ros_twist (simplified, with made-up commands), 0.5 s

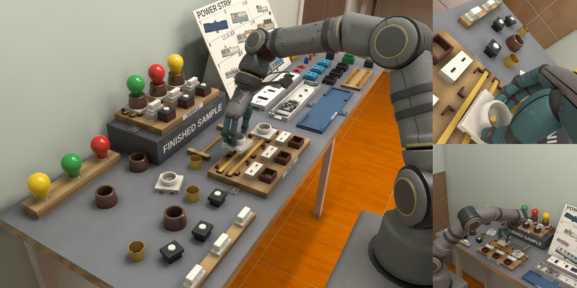R 478 -76 68, 1 -1 -100, 10 99 -1, 30, tips 13 16 105, 20 59 105, 5 59 106. Base. Camera 92 645 578, 44 -71 -54, -85 -52 0

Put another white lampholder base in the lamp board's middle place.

twist: {linear: {x: -0.015, y: -0.033, z: -0.012}, angular: {x: 0.00, y: 0.00, z: 0.08}}
gripper: {position: 0.015}
thumb: {thumb_x: 0.000, thumb_y: 0.000, thumb_z: 0.000}
index: {index_x: 0.000, index_y: 0.000, index_z: 0.000}
middle: {middle_x: 0.000, middle_y: 0.000, middle_z: 0.000}
cmd_vel: {linear: {x: 0.000, y: 0.000}, angular: {z: 0.000}}
